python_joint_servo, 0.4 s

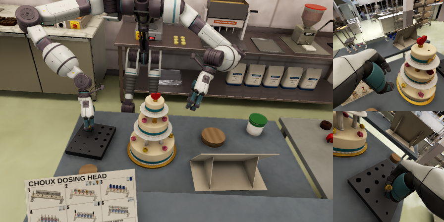R joints 105 53 -122 112 25 -42 83, 647 -206 69, 0 1 -100, 97 23 0, 17, tips 22 40 153, 30 77 155, 6 77 155. L joints 42 59 -14 117 60 -69 40, 668 323 308, 2 -35 -94, -100 -2 -1, 38, tips 21 -29 153, 30 -88 154, 6 -87 154. Torso joints 493. Base. Camera 1684 205 1021, -79 1 -61, -5 100 8
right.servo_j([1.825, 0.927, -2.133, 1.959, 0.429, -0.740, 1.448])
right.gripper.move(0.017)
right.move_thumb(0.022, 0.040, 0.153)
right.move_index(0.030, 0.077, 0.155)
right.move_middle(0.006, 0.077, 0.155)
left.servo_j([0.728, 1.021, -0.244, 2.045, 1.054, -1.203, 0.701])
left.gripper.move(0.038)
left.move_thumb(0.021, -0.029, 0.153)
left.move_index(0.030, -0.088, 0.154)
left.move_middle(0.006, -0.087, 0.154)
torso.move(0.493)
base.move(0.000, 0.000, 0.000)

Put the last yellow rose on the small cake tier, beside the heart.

right.servo_j([1.990, 0.951, -2.170, 2.000, 0.711, -0.592, 1.043])
right.gripper.move(0.002)
right.move_thumb(0.022, 0.049, 0.150)
right.move_index(0.030, 0.072, 0.153)
right.move_middle(0.006, 0.073, 0.153)
left.servo_j([0.723, 1.019, -0.247, 2.041, 1.051, -1.200, 0.699])
torso.move(0.495)
